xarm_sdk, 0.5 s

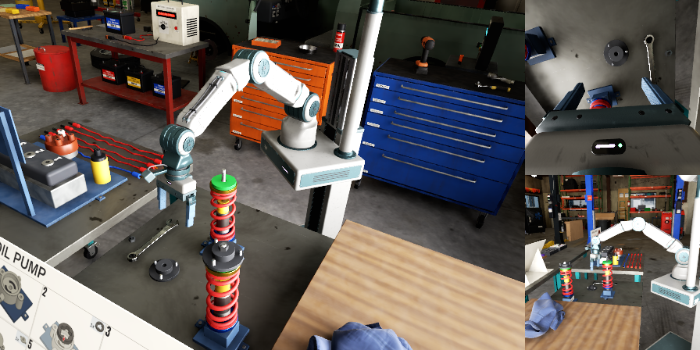R 633 356 204, 9 6 -99, 48 -88 -1, 106. Base. Camera 773 1217 868, -36 -77 -52, -92 38 7
arm.set_servo_cartesian([632.9, 356.1, 203.9, -179.3, -6.0, 28.6])
arm.set_gripper_position(823)
base.move(0.0, 0.0, 0.0)

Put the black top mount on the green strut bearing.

arm.set_servo_cartesian([669.9, 360.6, 89.5, -179.3, -11.2, 42.8])
